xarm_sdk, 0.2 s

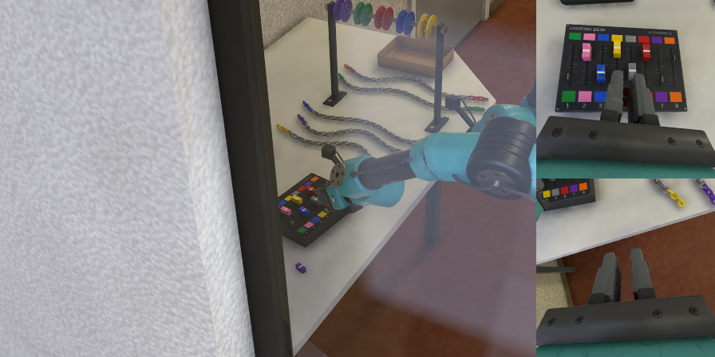R 625 -123 161, 66 -24 -71, -34 -94 0, 17. L 876 -29 86, 77 -36 -54, -46 -88 -7, 11. Camera 344 1429 1261, 34 -74 -58, -93 -36 -8
right.set_servo_cartesian([625.1, -123.3, 161.5, 179.6, -44.8, -19.6])
right.set_gripper_position(150)
left.set_servo_cartesian([876.0, -28.8, 85.8, -172.3, -57.2, -34.1])
left.set_gripper_position(95)

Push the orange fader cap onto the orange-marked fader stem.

right.set_servo_cartesian([625.2, -123.4, 161.4, 179.6, -44.8, -19.6])
left.set_servo_cartesian([884.8, -76.5, 85.1, -172.8, -55.8, -31.2])
left.set_gripper_position(0)
